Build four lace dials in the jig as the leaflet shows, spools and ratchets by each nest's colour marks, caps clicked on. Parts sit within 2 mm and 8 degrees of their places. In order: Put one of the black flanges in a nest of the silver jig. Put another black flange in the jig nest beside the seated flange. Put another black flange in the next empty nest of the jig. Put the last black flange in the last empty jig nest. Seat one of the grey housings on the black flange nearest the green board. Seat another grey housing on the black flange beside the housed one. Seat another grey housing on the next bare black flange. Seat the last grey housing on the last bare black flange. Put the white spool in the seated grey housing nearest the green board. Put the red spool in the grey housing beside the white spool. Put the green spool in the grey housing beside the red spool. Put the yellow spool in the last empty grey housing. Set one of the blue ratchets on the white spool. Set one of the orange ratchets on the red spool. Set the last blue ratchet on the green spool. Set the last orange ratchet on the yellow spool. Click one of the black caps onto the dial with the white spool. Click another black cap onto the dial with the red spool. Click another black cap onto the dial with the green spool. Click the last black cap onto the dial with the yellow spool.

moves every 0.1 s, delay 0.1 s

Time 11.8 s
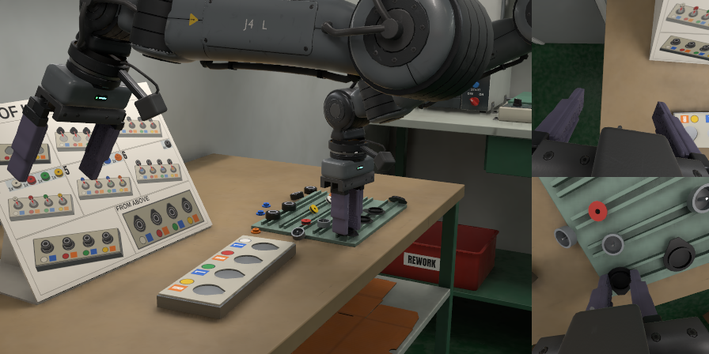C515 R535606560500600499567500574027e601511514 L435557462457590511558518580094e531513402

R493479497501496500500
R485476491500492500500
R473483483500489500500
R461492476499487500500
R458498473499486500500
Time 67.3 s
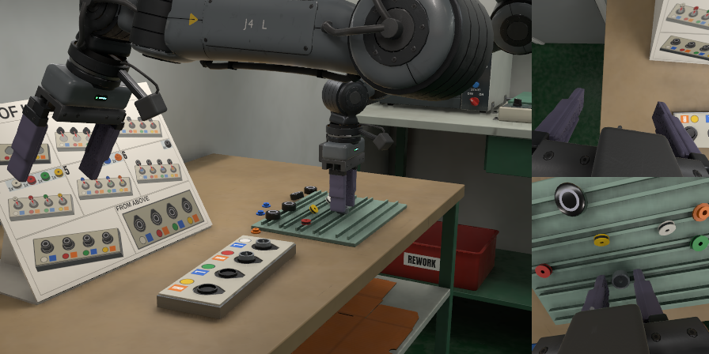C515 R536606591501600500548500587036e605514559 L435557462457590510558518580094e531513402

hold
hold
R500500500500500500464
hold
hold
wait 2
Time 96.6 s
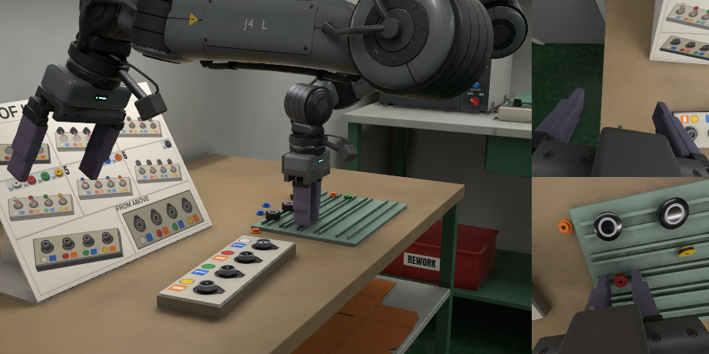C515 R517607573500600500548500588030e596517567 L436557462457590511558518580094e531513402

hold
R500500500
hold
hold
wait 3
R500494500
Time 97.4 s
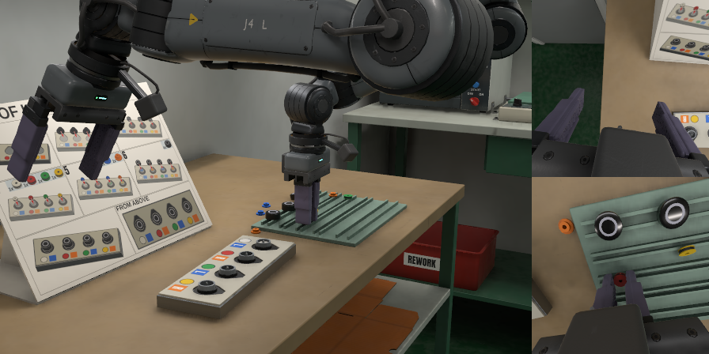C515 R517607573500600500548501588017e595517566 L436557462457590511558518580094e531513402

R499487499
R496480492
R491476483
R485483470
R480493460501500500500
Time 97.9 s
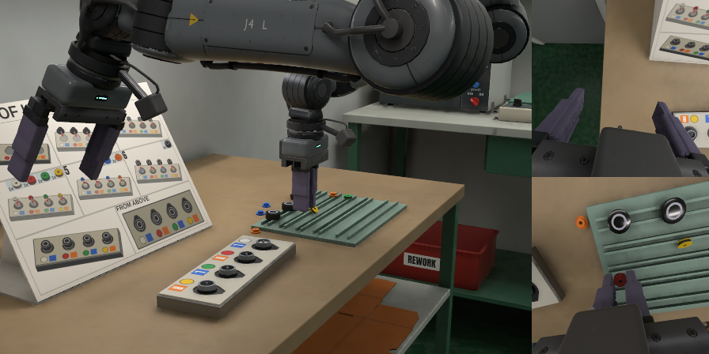C515 R516598569499600500548501588017e595519559 L436557462457590511558518580094e531513402

R476498455
R476499455
R476500454
R477500454
R477500455
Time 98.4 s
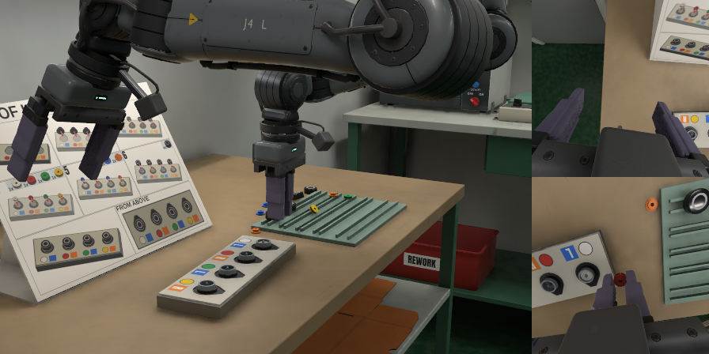C515 R503596545499600501548500588017e586522557 L435557462457590510558518580094e531513402

R478500457
R481501462
R485503469
R490506482e481502502
R495507492
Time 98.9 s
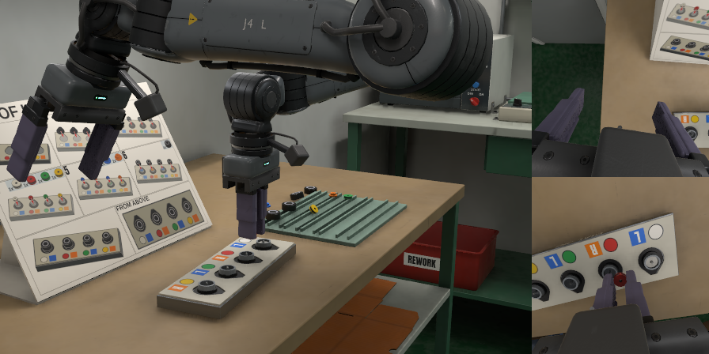C515 R493597522499600501548500588017e573525555 L435557462457590510558518580094e531513402

R499505499
R501502498
R500501499
hold
hold
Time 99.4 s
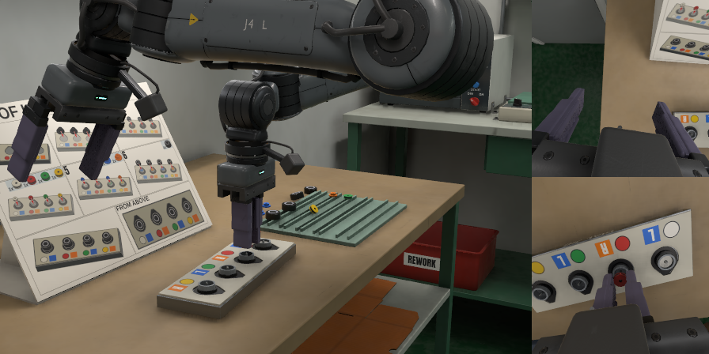C515 R491599520499600500548500588017e569525556 L436557462457590510558518580094e531513402

hold
hold
R500504500
R501508500
R501507500
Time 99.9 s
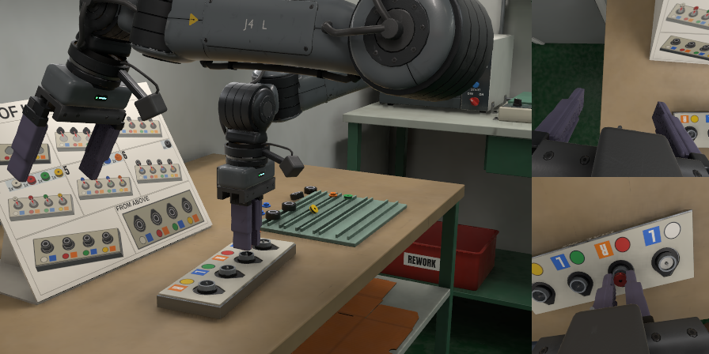C515 R492601520499600500548500588017e569525557 L436557462457590511558518580094e531513402

R500505500
R500504499
R500503500
hold
hold
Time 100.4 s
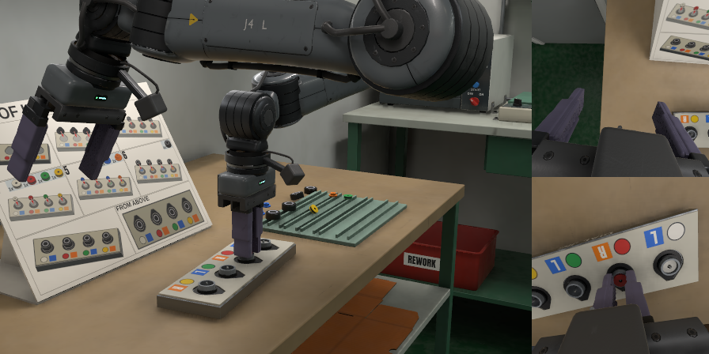C515 R492603520499600500548500588017e568525558 L436557462457590510558518580094e531513402

hold
R500500499500500500513
hold
hold
hold
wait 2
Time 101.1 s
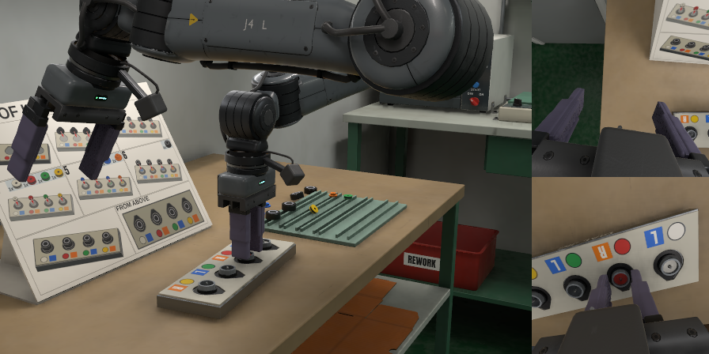C515 R492603520499600500548500588030e568525558 L436557462457590511558518580094e531513402

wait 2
R500493501
R502486503
R508485513
R514487525
R520492536
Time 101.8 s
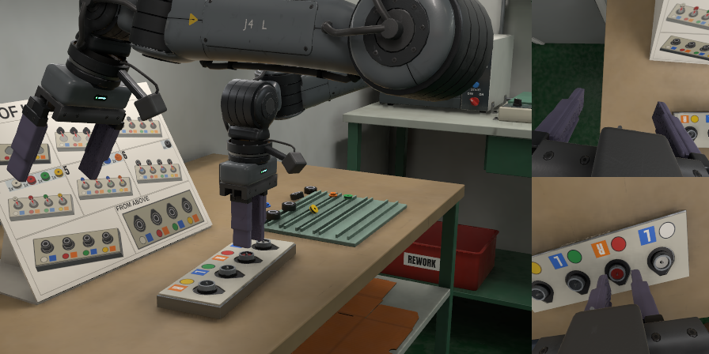C515 R493598522499600500548500588030e572525556 L435557462457590510558518580094e531513402

R523498543
R524500546
R524500546
R524500545e520494502
R524501546
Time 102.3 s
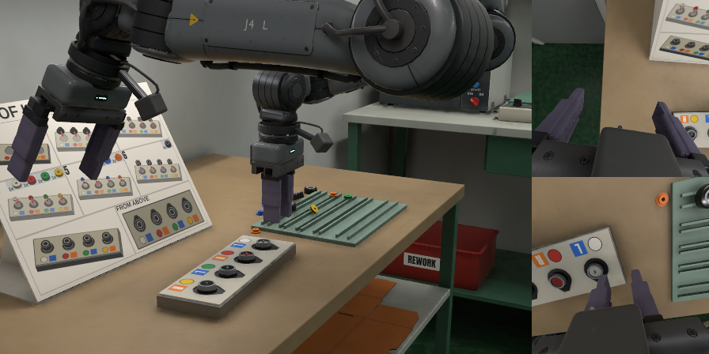C515 R505596546499600500548500588030e588521557 L436557462458590511558518580094e532513402

R524500547
R525500545500500499500
R525500545
R524501546e509494512
R525501546e509492518
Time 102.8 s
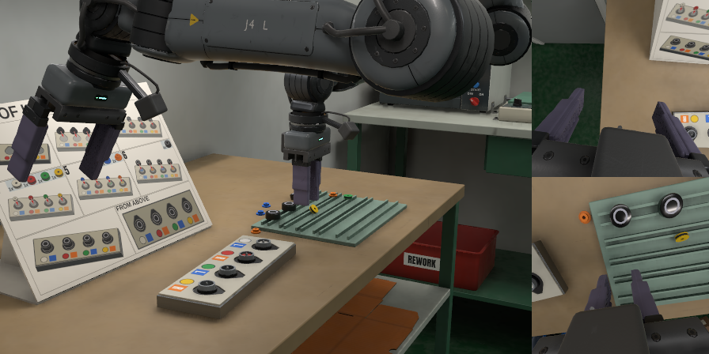C515 R518596572499600500548500588030e596519558 L436557462457590511558518580094e532513402

R524500546
R524500546
R524500546
R525500545
R524501544
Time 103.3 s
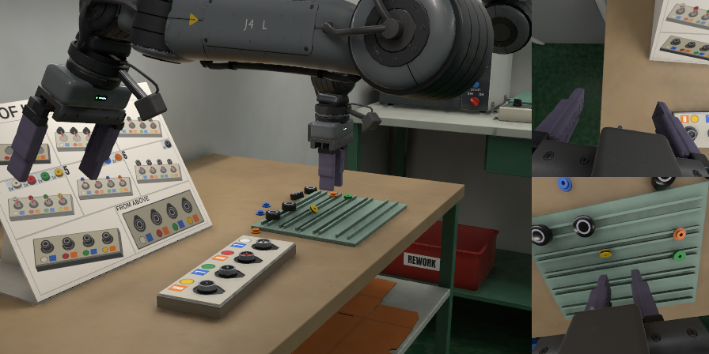C515 R532596598500600500548500588030e601514569 L436557462457590511558518580094e531513402

R520504538
R515507530
R509509517
R503509506
R500507501
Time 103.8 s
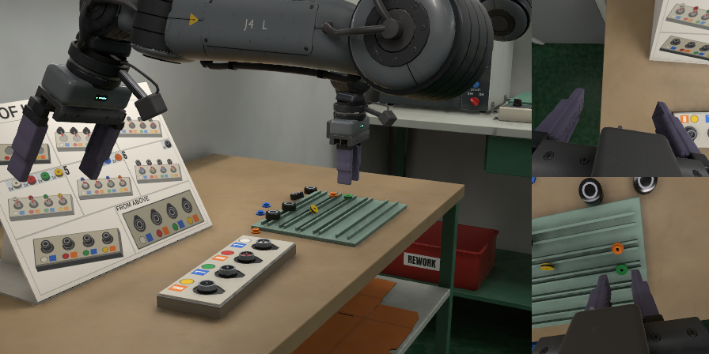C515 R541599616500600500548500588030e603509577 L436557462457590511558518580094e531513402

R500504500
hold
hold
hold
R500505499
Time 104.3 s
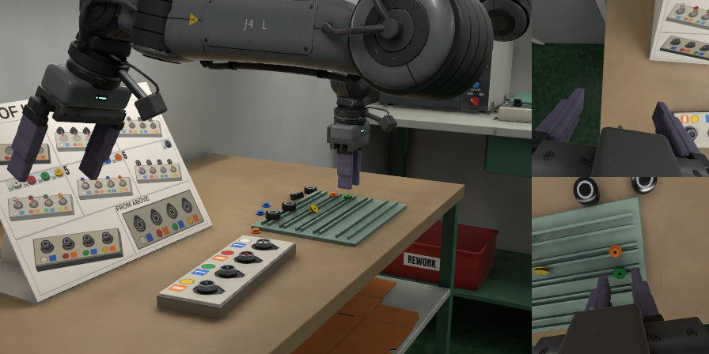C515 R541601617500600500548500588030e603510577 L436557462457590511558518580094e531513402

R500510499
R500511499
R500509500
R500506500
R500504500
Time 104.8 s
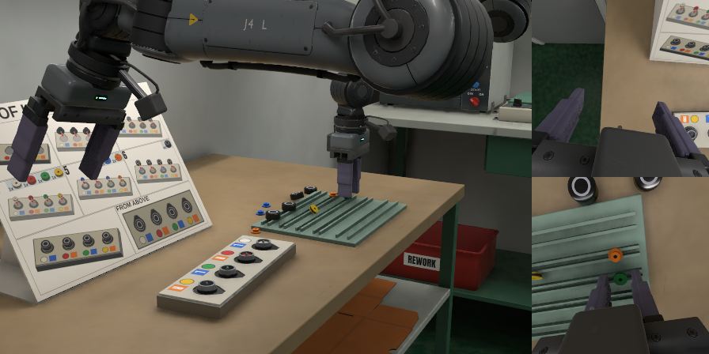C515 R541606616500600500548500588030e602510577 L436557462457590511558518580094e531513402

hold
hold
hold
R500500500500500500470
hold
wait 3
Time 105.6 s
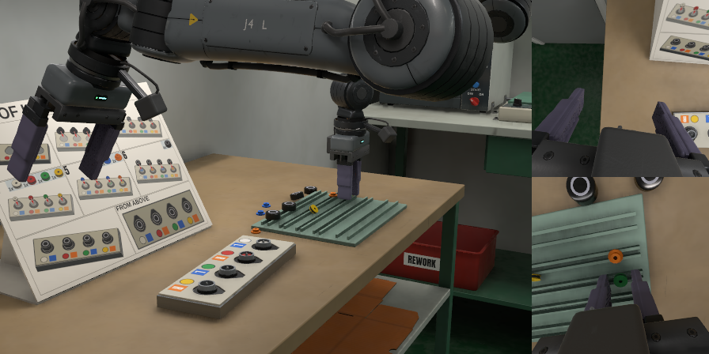C515 R541607616500600500548500588024e602510577 L436557462457590511558518580094e531513402

hold
hold
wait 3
R500493500
R499485498
R495478490
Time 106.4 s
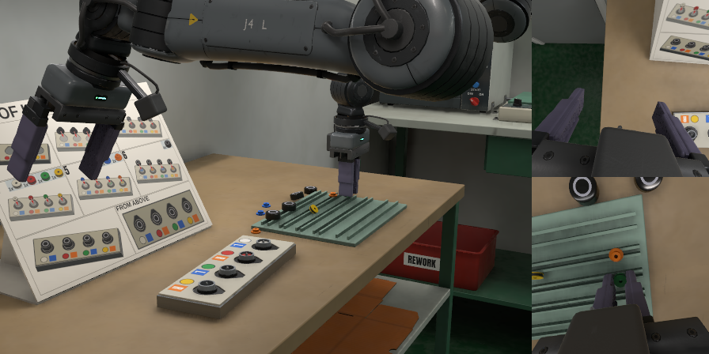C515 R541604616499600500548500588017e602510577 L435557462457590510558518580094e531513402

R490477479
R483485466
R477494456
R474499452
R474500452
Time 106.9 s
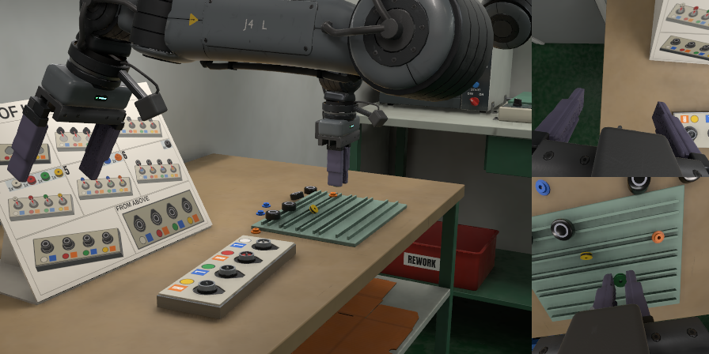C515 R533596599500600501548500588017e602513571 L435557462457590510558518580094e531513402

R475500452
R475500452
R474500452
R474500453
R475500453
